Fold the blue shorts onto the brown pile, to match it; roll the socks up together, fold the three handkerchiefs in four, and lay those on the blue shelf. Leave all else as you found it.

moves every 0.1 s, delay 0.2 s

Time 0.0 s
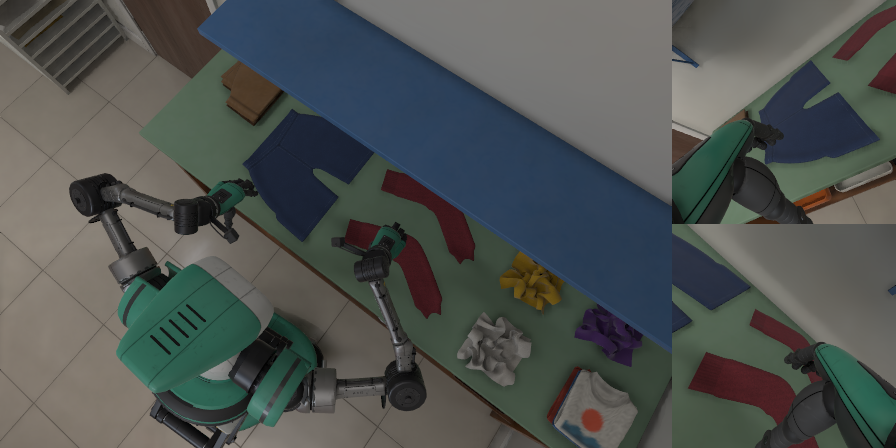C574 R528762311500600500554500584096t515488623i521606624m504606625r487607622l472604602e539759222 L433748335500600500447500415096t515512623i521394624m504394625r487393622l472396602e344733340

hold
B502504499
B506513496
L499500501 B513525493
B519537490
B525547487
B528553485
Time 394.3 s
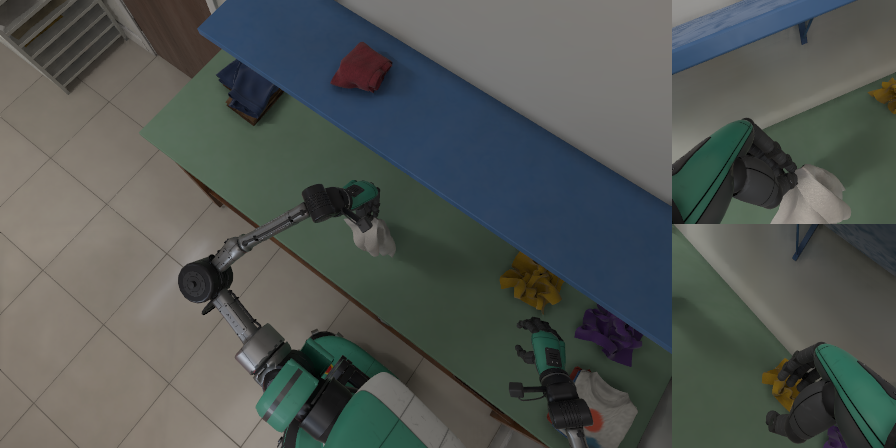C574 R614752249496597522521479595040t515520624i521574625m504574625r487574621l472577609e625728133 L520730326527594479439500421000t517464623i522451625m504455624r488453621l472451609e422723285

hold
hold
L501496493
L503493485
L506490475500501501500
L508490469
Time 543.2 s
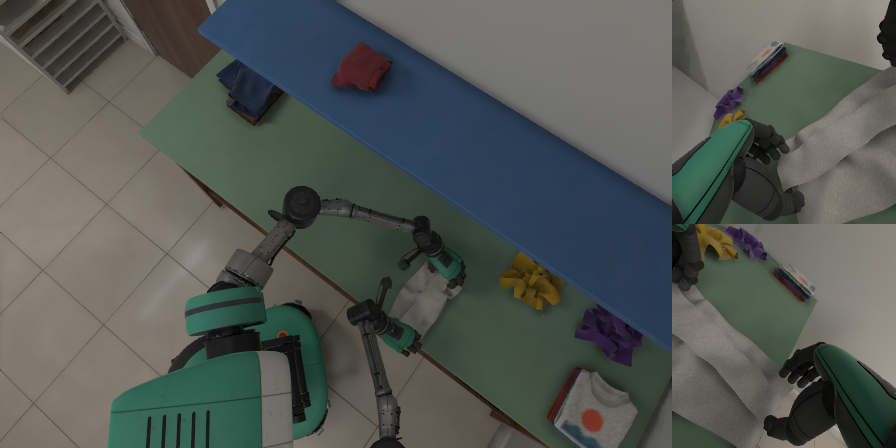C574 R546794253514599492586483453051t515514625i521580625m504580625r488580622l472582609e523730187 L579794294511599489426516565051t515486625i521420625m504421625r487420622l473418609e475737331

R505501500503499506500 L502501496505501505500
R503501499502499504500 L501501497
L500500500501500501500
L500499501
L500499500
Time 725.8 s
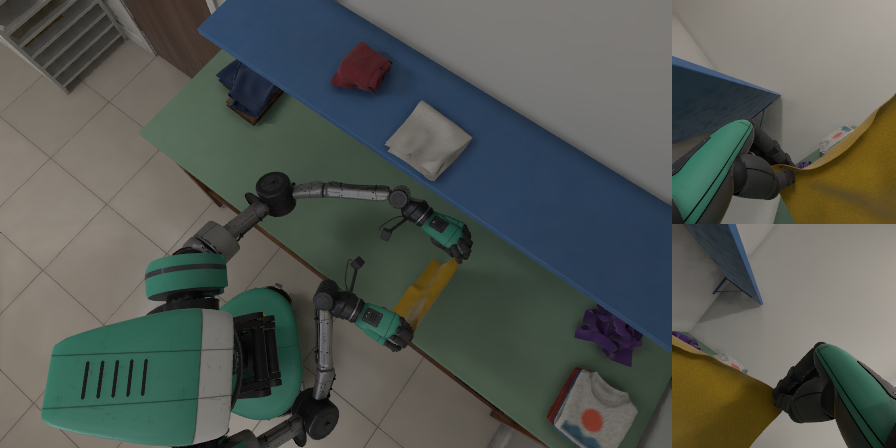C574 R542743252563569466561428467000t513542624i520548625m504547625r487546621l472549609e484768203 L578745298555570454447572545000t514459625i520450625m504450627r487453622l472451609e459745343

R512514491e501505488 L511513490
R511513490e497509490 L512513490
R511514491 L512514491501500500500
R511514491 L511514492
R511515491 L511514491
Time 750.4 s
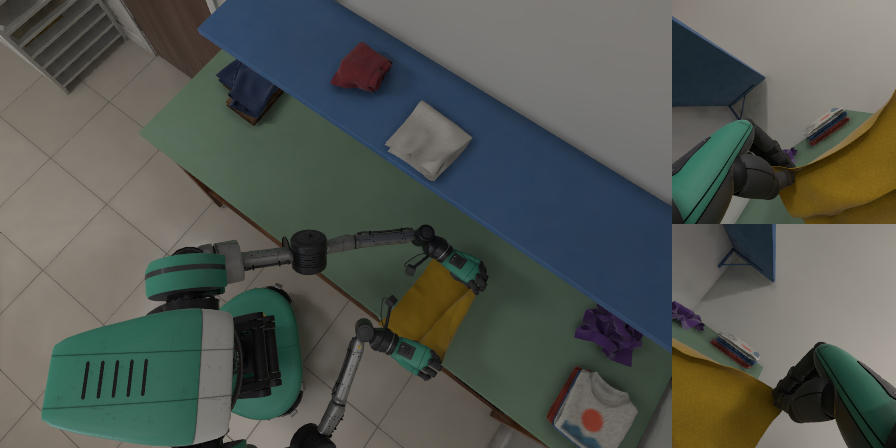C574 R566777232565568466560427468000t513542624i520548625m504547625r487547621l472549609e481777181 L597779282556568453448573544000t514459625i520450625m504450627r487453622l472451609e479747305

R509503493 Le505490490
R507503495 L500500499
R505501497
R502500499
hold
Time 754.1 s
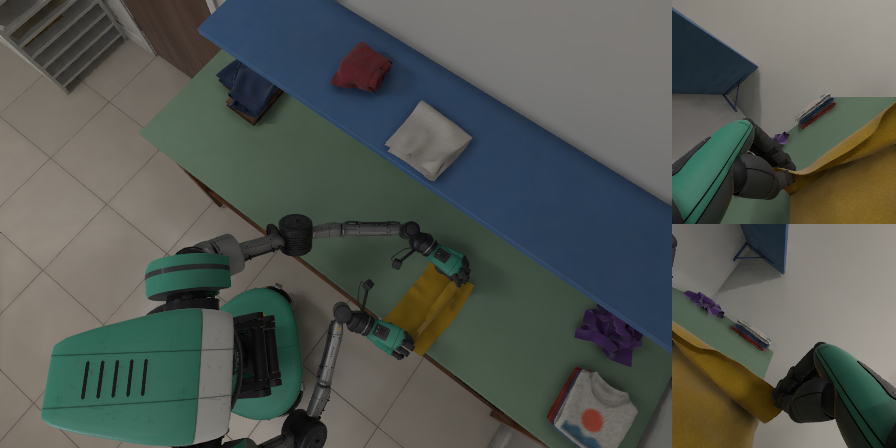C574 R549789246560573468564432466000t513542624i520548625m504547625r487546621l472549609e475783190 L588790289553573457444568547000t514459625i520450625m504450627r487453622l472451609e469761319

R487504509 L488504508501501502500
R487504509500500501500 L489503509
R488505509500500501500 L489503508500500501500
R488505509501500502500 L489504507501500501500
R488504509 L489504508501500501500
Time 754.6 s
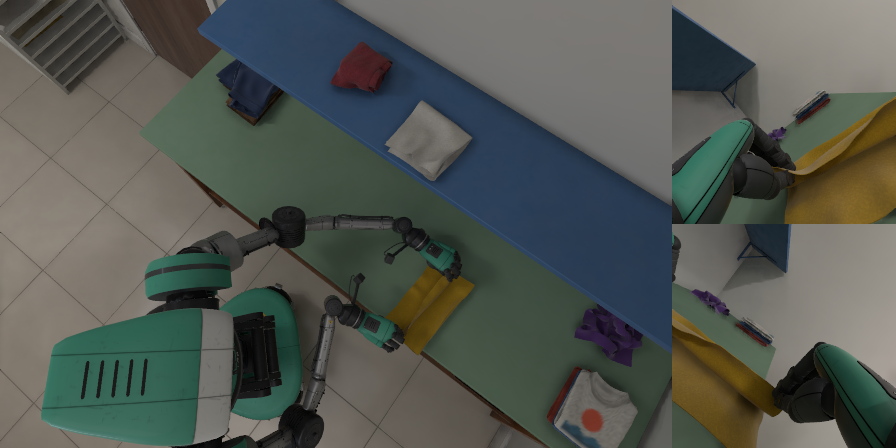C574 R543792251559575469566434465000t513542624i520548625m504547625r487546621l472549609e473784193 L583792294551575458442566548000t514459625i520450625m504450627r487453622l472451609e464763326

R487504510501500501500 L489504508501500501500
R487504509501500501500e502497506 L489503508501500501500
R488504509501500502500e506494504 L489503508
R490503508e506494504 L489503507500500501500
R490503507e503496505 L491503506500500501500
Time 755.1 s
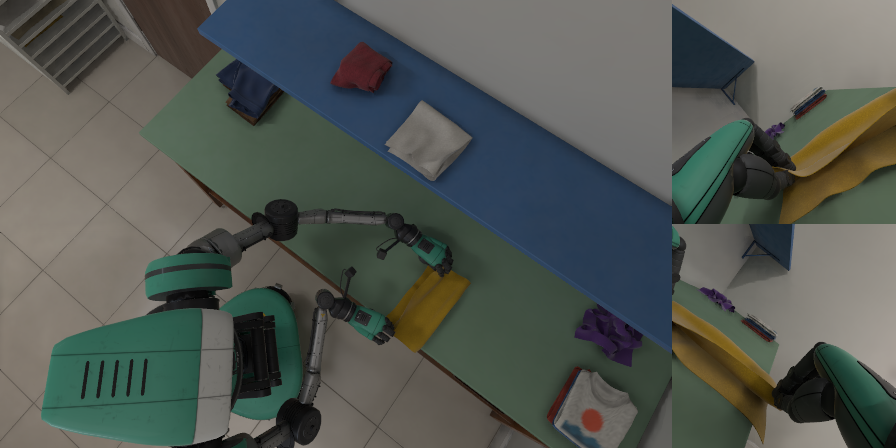C574 R536794256557577470567436464000t513542624i520548625m504547625r487546621l472549609e471785197 L577794298550577459441564549000t514459625i520450625m504450627r487453622l472451609e459765332

R492502505500500501500e503496503 L493502505501500501500
R495502503e503496502 L495501503
R498501502e502498501 L497500502
Re501499501
hold
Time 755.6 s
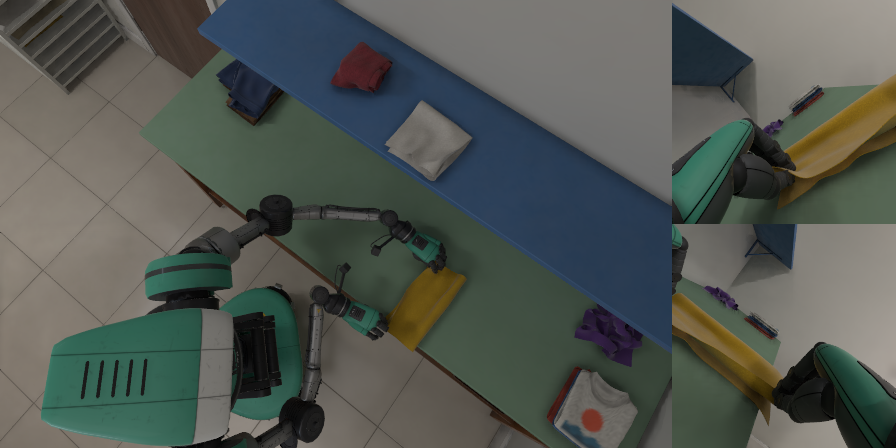C574 R533796259556577470568437464000t513542624i520548625m504547625r487546621l472549609e473782199 L574796301549578460440563550000t514459625i520450625m504450627r487453622l472451609e455766335

hold
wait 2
R500500499501500501500t504515494i500492496m500498498r500502501l500501500 L500500500500501501500t503484494i500508497m500507496r500498500l500498500
Rt503504498i501503500m500506500r500509501l498507501e504497498 L500500500501501502500t502495497i501499499m500498498r500491501l499493500
R500499499501500502500t502490500i501513501m500513501r500513501l499515500 L501499499502500502500t501508499i501489500m500489498r499485501l498481501
R500498499502500503500t501485501i500514501m500516501r500515500l501516500 L501499500502500503500t501513500i500484501m501486499r500485500l499486500
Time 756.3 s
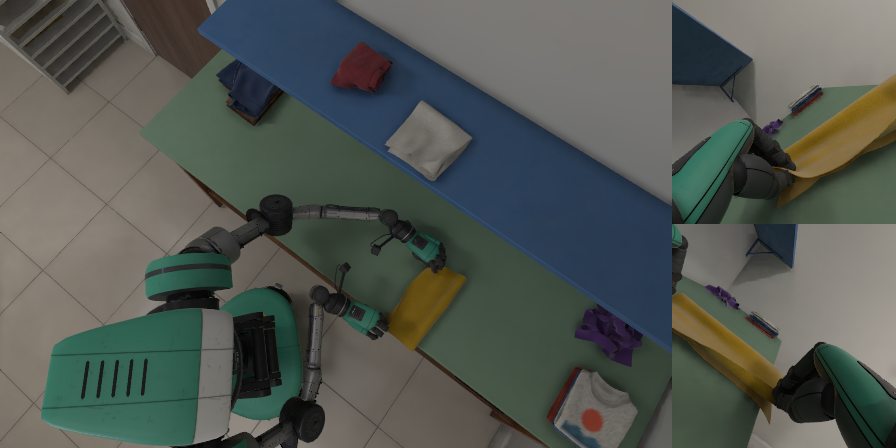C574 R533796259555578471569438463000t513543624i521549625m504548625r487548622l472550609e474782199 L574796301548578460440563550000t514459624i521449626m503449627r487452621l472450609e455766336

R500499499502500504500t501484501i500514501m500514500 L501499500502500503500t501515501i500486500m501487500r501489499l501492499
R500499499502500504500t500492500i500506499m500507499r500507500l501506499 L501499499503500503500t500508501i500494500m500494500l502496499e504490503
R500499499502500503500t500498500i500502499m500502500 L501499499503500503500t500502500
R501499499502500503500r500502500l500501500 L500499500502500503500
L500500500501500502500l500499500
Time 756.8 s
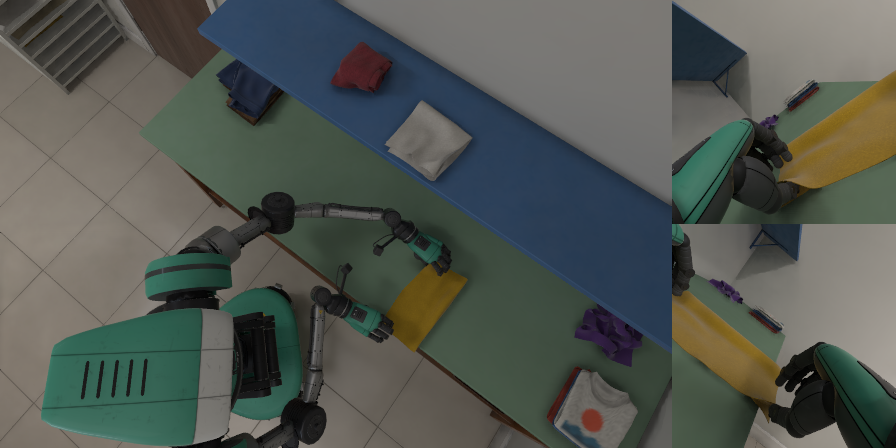C574 R533796259551582473572443461023t515528624i521565625m504566625r487565622l472568609e475781198 L574796300544582463437557553024t515472624i521434626m504434625r488435621l472434609e456763336

L500499499501501501500
R500499500500500501500
hold
hold
hold
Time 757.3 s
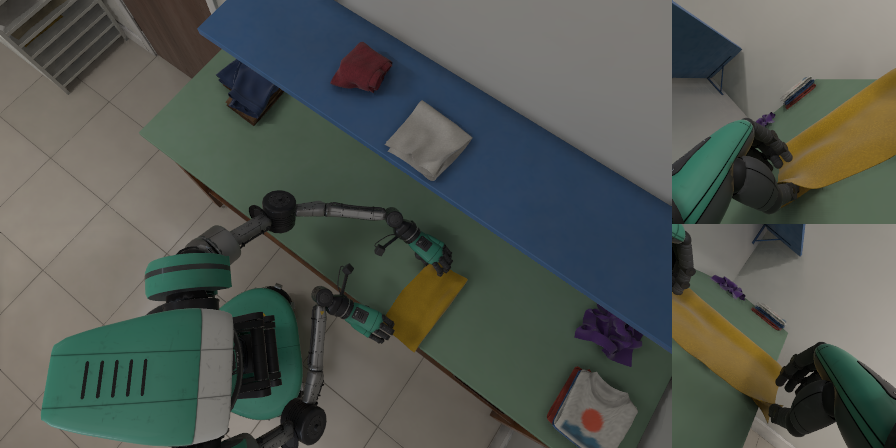C574 R533796259548584474574446461023t515528624i521565625m504566626r487566622l472568609e475781198 L574796300541584465436555554023t515472624i521434626m504434625r488434621l473432609e457761336

R498499501 L498500502
R496499503501500500500 L495499503501500501500
R494499504501500501500 L492499506
R493499505e495504506 L490499508501499501500
R492499506501500501500e492506507 L489500508501499501500
R491500507501500502500e490506508 L489499508501500502500
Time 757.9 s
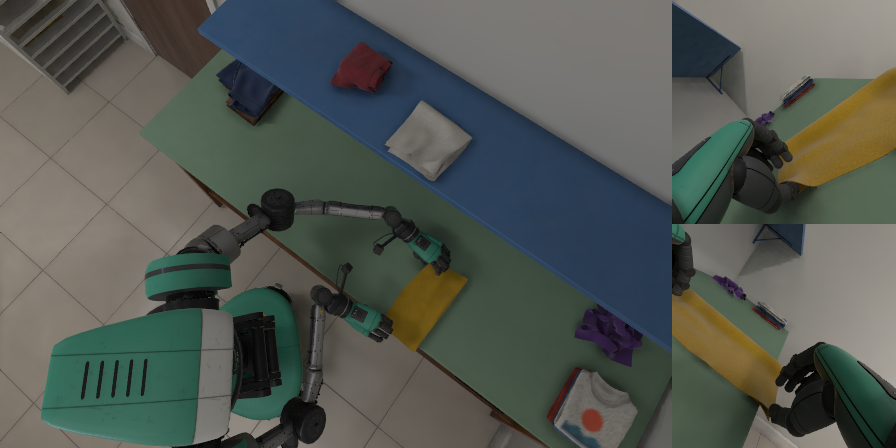C574 R532796260548584475574446460023t515528624i521565625m504566626r487566622l472568609e474781199 L573795302541584465436554555023t515472624i521434626m504434625r488434621l473432609e456760338

R490498508e489505509 L489498508
R490498507e488505509 L488498508
R489498508e488505510 L488498509
R489498508e488505510 L488497508
R489497508e489504510 L490497507
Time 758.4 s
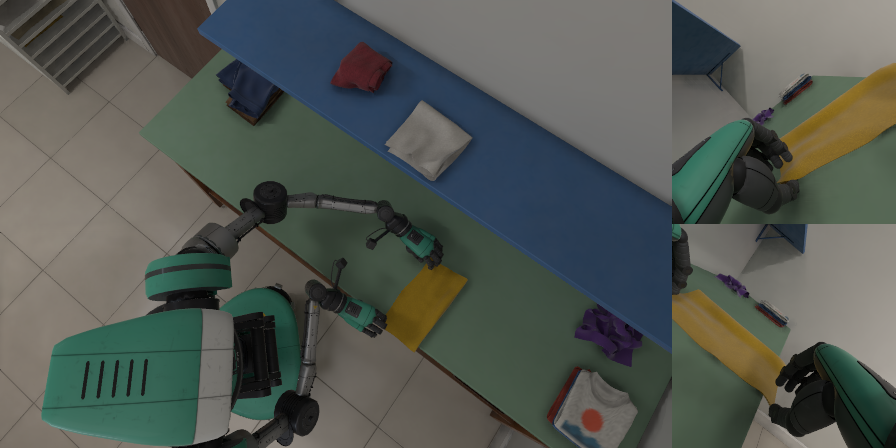C574 R527795264546586476576448460023t515528624i521565625m504566626r487566622l472568609e468785204 L566795307539586467434552555023t515472624i521434626m504434625r488434621l473432609e449759344

R491495506500500499500e490503508 L491495507500500499500
R492492506e491502508 L493492506499500499500
R493490505499500498500e491502508 L493490505499500499500
R494489504e493501508 L495489503499500499500
R496489502499500498500e495501506 L496489503499500499500
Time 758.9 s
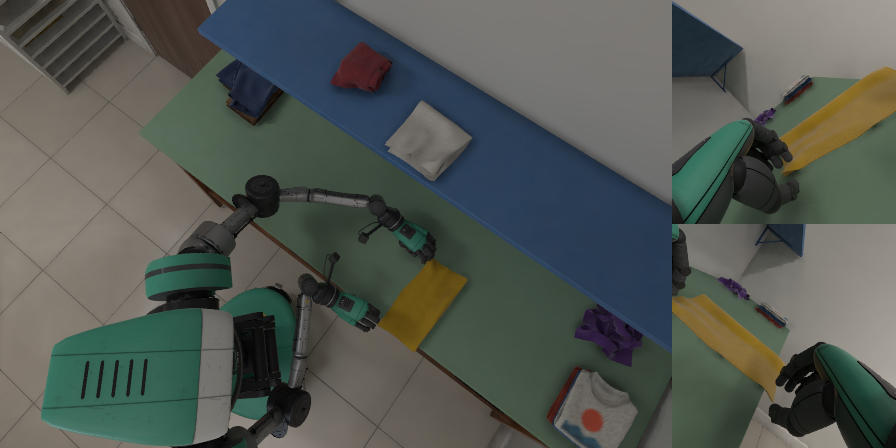C574 R522793267546585476575448460023t515528624i521565625m504566626r487566622l472568609e464786208 L562793310540585466435552555023t515472624i521434626m504434625r488434621l473432609e445758348

R497491502e496500505 L497490502499500499500
R498493501e497500504 L498493501
L499496501
hold
hold
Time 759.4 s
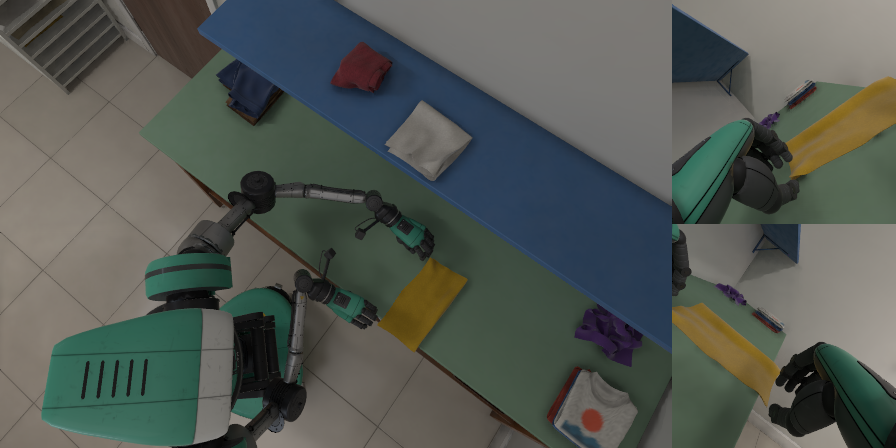C574 R520788269548584475574446460023t515528624i521565625m504566626r487566622l472568609e461786211 L560788311542584465435554554023t515472624i521434626m504434625r488434621l473432609e443757350

hold
R499495497499498499500t500495500i500506500m500505500r500505500l500505500 L495492497499499499500t500506500i500494500m500494500r500494500l500494500
R498490493499495498500t500489500i500511500m500511500r500511500l500511500 L490484495499498499500t500511500i500489500m500489500r500488500l500488500
R497484488498492496500t500486500i500514500m500513500r500514500l500514500 L483476492499497498500t500514500i500487500m500487500r500488500l500488500
R496482484498490495500 L479474487498496497500r500491500l500492500
R497486482498488495500 L477478482497496497500t500505500l500496500
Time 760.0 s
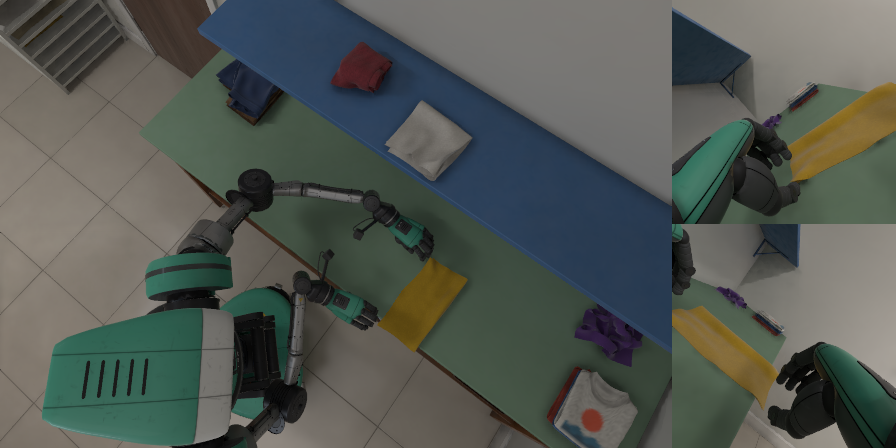C574 R520785267551583477575444465038t515521625i521573625m504574626r487574622l472576610e462788206 L558784310543583465435555552038t515480624i521426626m504426625r488426621l472423609e438754353

R498492482498487495500 L478485479497495497500
R500496480499487495500 L479491475497494496500l500499500
R501497480499487495500 L479495474498494495500
R500498484499489496500 L482497477498495496500
R500499489500492497500 L486497481498498497500e494489504
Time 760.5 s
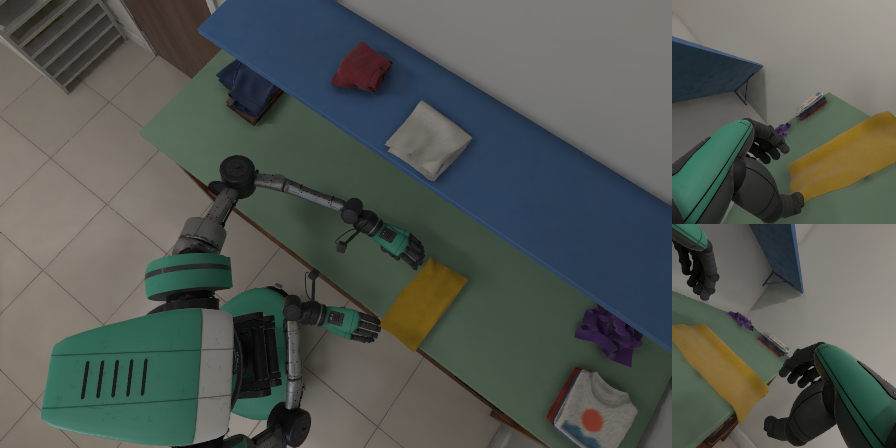C574 R519780258563577487575436483052t515513624i521580625m504580626r487581622l472583610e464791187 L547776301552579467434562543052t515487624i521420626m504420625r488420621l472418609e428746360

R501500491500494498500 L488498484498499498500e494505500
R502500492500494498500 L489499485498498499500e492516498
R501500491500494498500 L489499485498497499500e491522496
R501499487500492497500 L486498480498496497500e489529493
R502499482500489496500 L481498474498495496500e485539489
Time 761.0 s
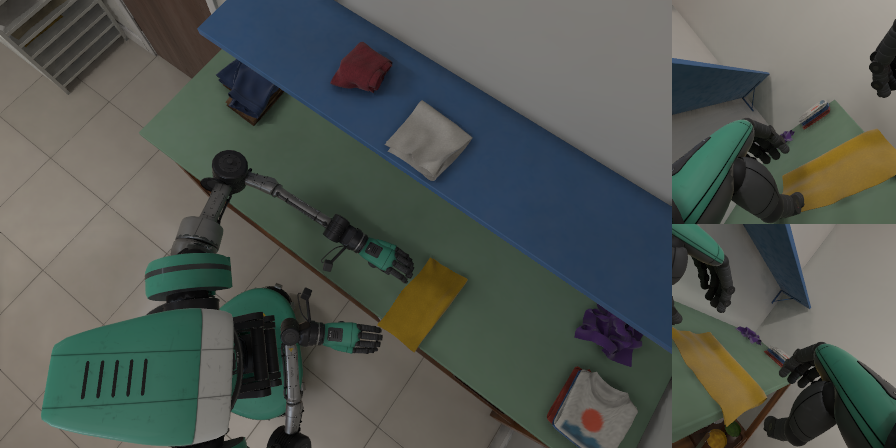C574 R520779253567574495573432494052t515513625i521580625m504580626r487581622l472583610e464791175 L540774292557575467435566538052t515487624i521420626m504420625r488420621l472417609e424749360

R503500480500486495500 L478498471498494495500
R503500479500485495500 L478500471498492494500
R504499479501485494500 L479501470498491494500
R504499479502485494500 L481503469498491493500
R503500480502485494500 L484504467498491493500
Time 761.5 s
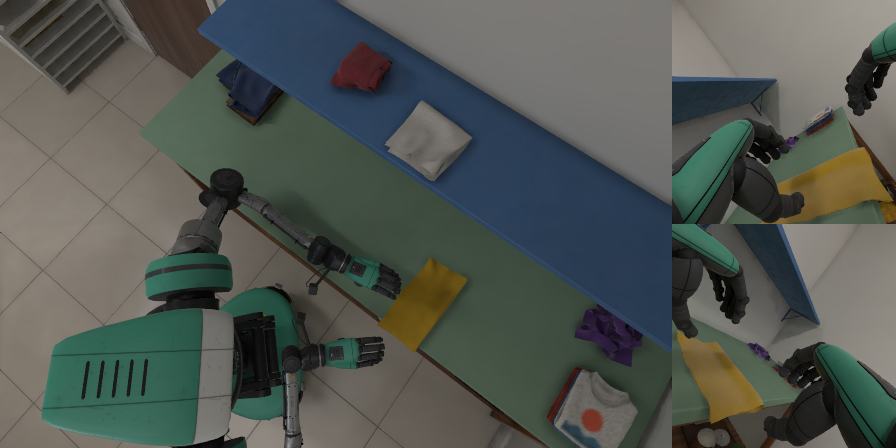C574 R521779244572568510567427510052t515513625i521580625m504580626r487581622l472583610e462786151 L530774279566569471437572528052t515487624i521420626m504420625r488420621l472417609e415772350

R504500480502485495500 L485506467498491493500
R504500482502486495500 L487507468498492494500
R504500484502488496500 L489507471499493495500e481530449
R503500487502490496500 L493506478499494496500e485520458
R503500491501493497500 L495504484499495497500e487513467
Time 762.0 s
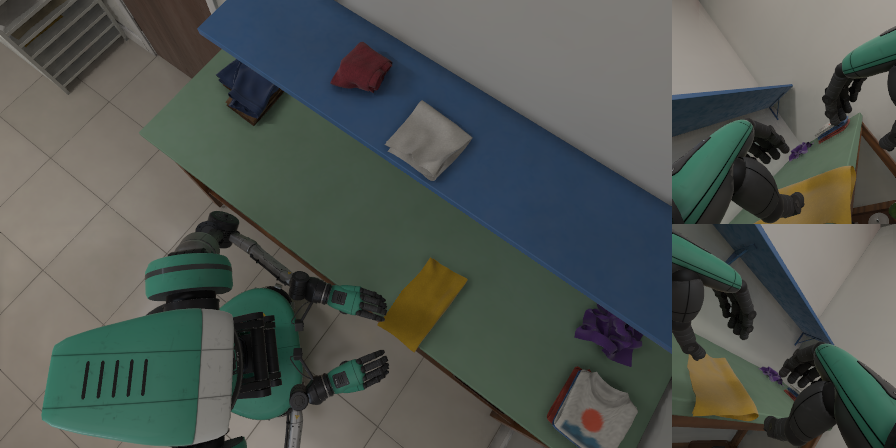C574 R523778236574561530556421523052t515513625i521580625m504580626r487581622l472583610e457773131 L523777265576561479441579516052t515487624i521420626m504420625r488420621l472417609e407792329

R502501495500496499500 L497503490
R501500498500498500500 L498501496500499499500
R500500500
hold
L500499500
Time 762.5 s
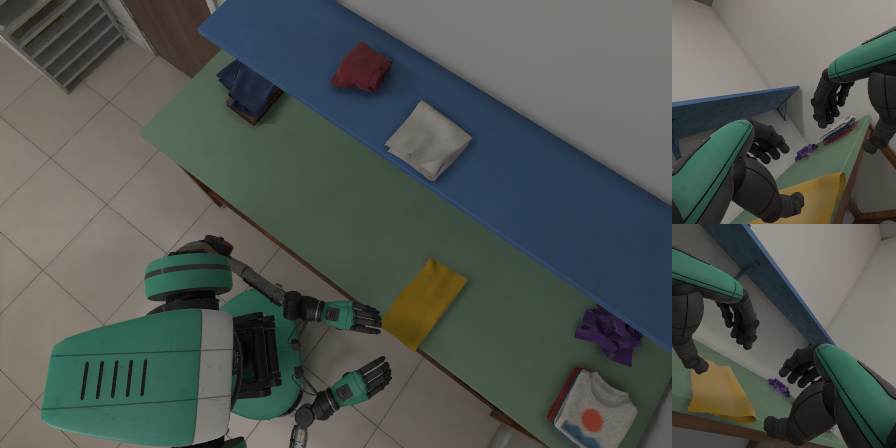C574 R524778232572558539551418528052t515513625i521580625m504580626r487581622l472583610e454765124 L520778257580558484444582511052t515487624i521420626m504420625r488420621l472417609e401798315

hold
hold
B500495505
B500487513
B501478523
B502471531
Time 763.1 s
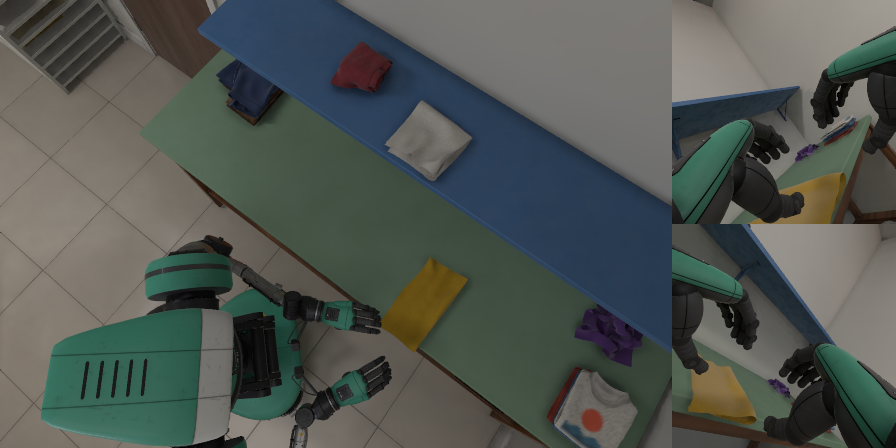C574 R524778233572558539550418528052t515513625i521580625m504580626r487581622l472583610e456766123 L520778258580557484444582511052t515487624i521420626m504420625r488420621l472417609e400798312

B502463539
B502456546
B503450553
B504445558
B504441563
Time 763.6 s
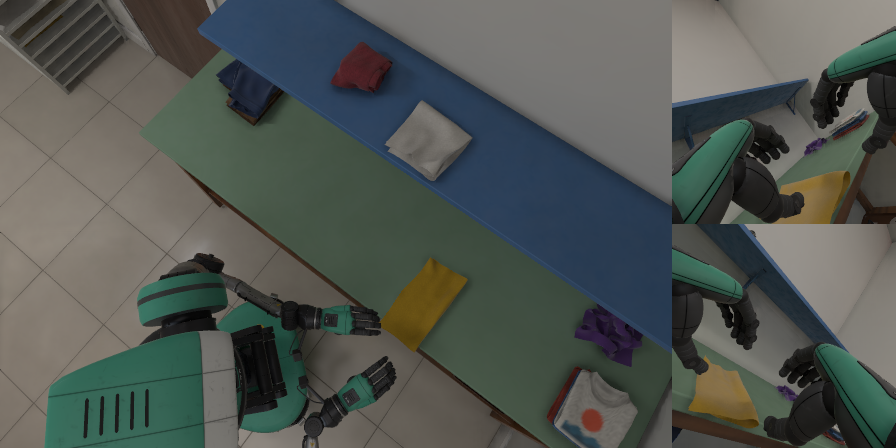C574 R527778231566558548546418534052t515513625i521580625m504580626r487581622l472583610e476766113 L520778256582557495443582503052t515487624i521420626m504420625r488420621l472417609e393798293

B505438566
B505435569
B505434570
B505434570
B506436568
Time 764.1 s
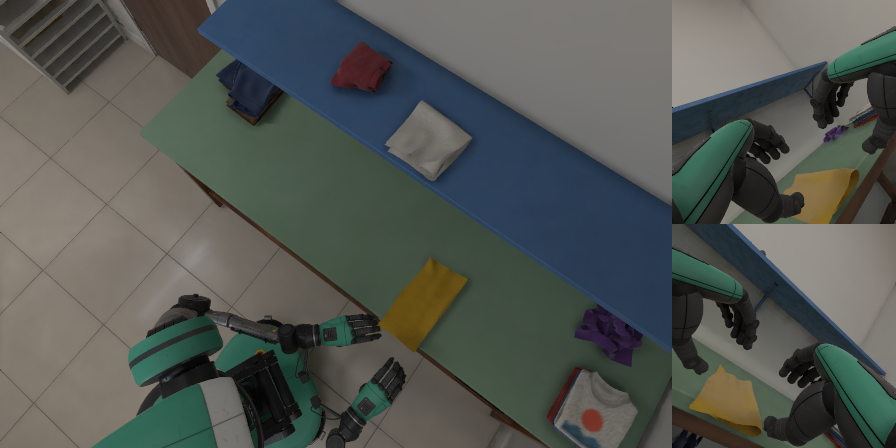C574 R532778230555557561538418543052t515513625i521580625m504580626r487581622l472583610e503766105 L520778253581557512443582492052t515487624i521420626m504420625r488420621l472417609e389798266

B505438566
B504441562
B504445558
B503451552
B503457545
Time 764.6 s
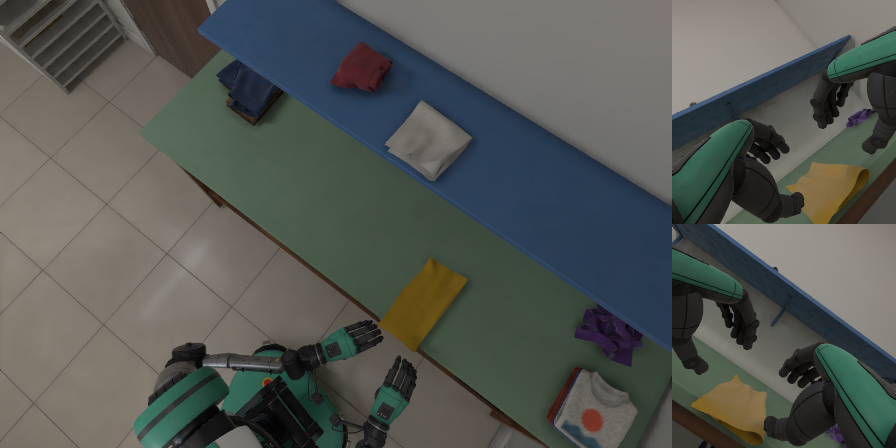C574 R538778231538558572527418551052t515513625i521580625m504580626r487581622l472583610e540766102 L521778250576557531447582478052t515487624i521420626m504420625r488420621l472417609e390798231

B502464538
B501471530
B500480522
B500488513
hold
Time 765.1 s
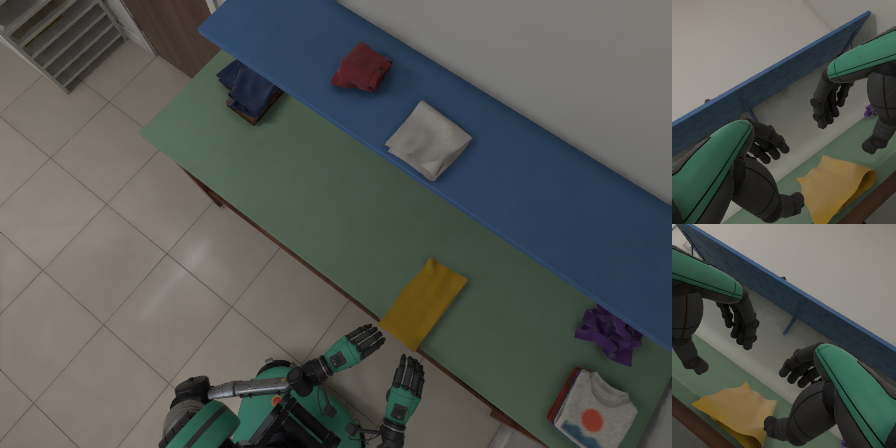C574 R543779231526558578518418555052t515513625i521580625m504580626r487581622l472583610e566766105 L523779248570557543451582470052t515487624i521420626m504420625r488420621l472417609e396798207

R499500501
hold
hold
hold
Le499499505
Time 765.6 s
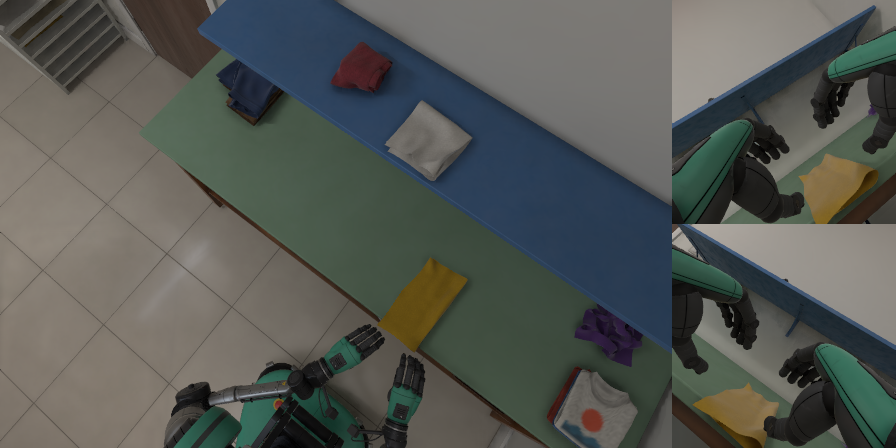C574 R543778232525558578517418555052t515513625i521580625m504580626r487581622l472583610e567766105 L522778248569557544452582469052t515487624i521420626m504420625r488420621l472417609e397798206

Le495494519
Le492490532
L500500500e492486538
Le493484539
Le495481539
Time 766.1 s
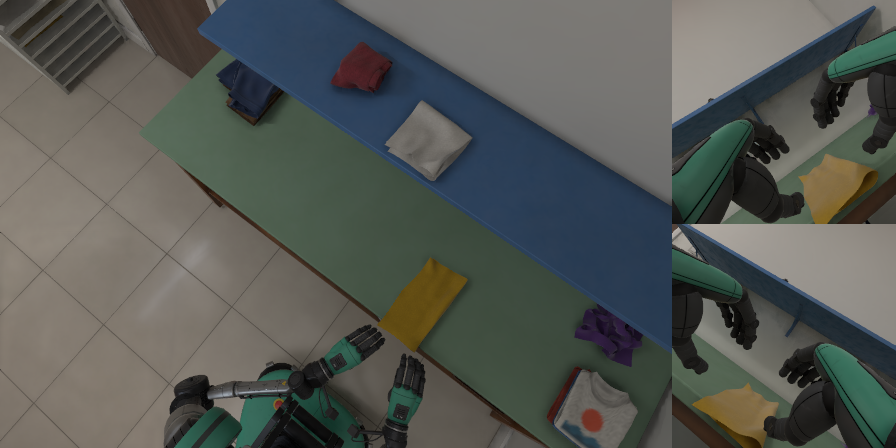C574 R543778232525557578517418555052t515513625i521580625m504580626r487581622l472583610e567765105 L522778248569557544452582469052t515487624i521420626m504420625r488420621l472417609e395796213

R500501500501500500500 L500502500e496482534
R501506499503500499500 L500506500501500498500e496491514
R501513498506500498500 L500513499503500495500e495503492
R501520498510500497500 L501521498505500491500e495511474
R501526498513501497500 L501527498507500489500e497513471
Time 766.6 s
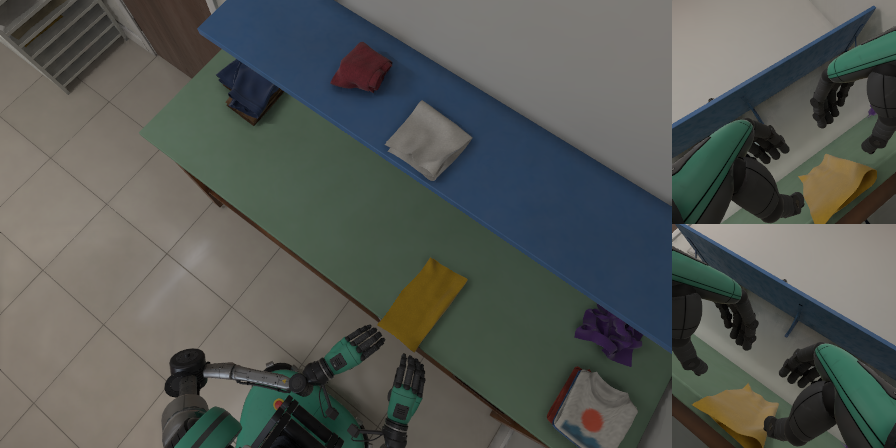C574 R543779232525556579517417553052t515513625i521580625m504580626r487581622l472583610e566766105 L522779248570556545453583470052t515487624i521420626m504420625r488419621l472417609e393788229

R501529498514501496500 L501530498508501489500e500508481
R501530498514500496500 L501531499508501489500e504504496
R501529500514500496500 L502529500508500488500
R501528502513500496500 L502528501507500488500
R501525504512500496500 L503525502507501489500
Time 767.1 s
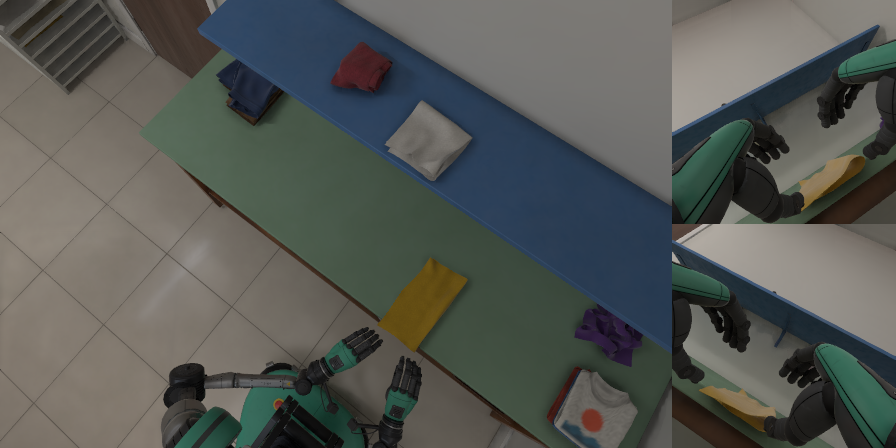C574 R544791231529536589512407534052t515513625i521580625m504580626r487581622l472583610e560774105 L523792247578537550469593480052t515487624i521420626m504420625r488419621l472417609e392792220

R502521504510500496500 L503521503506501491500
R502516503508500497500 L503516503504500493500
R501511502505500499500 L502511502502500495500
R500506501 L501505501501500498500
R500502501500500500500 L500501501
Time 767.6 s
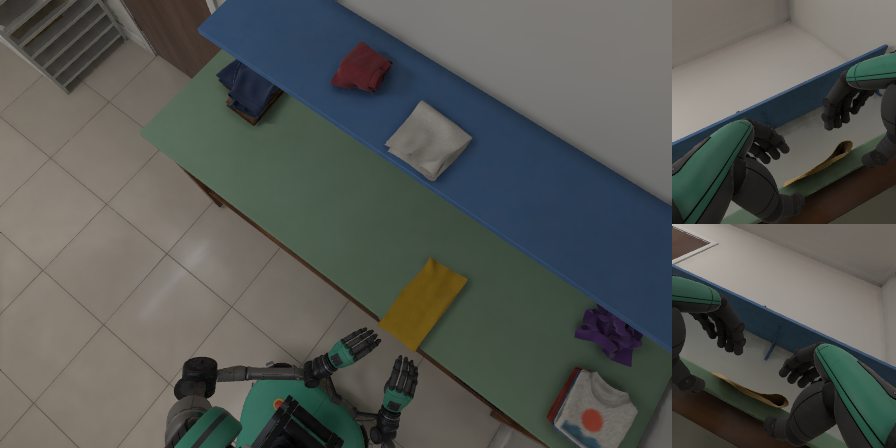C574 R545803233531516594505401515052t515513625i521580625m504580626r487581622l472583610e555783112 L525803248584516552486599492052t515487624i521420626m504420625r488419621l472417609e400794224

hold
hold
R502500502 L502500503
R505500505 L504500506
R507499510 L507500510
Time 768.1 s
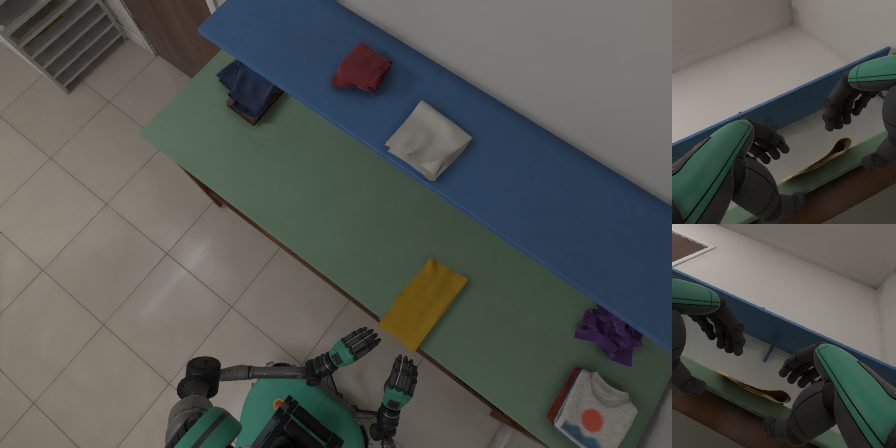C574 R545804233531514594505401513052t515513625i521580625m504580626r487581622l472583610e554784114 L525804249584514552488599492052t515487624i521420626m504420625r488419621l472417609e401794224

R509499513 L509500512
R510499514 L510499513
R511500513 L510499513
R509499512 L509500513
R508499511 L508500511
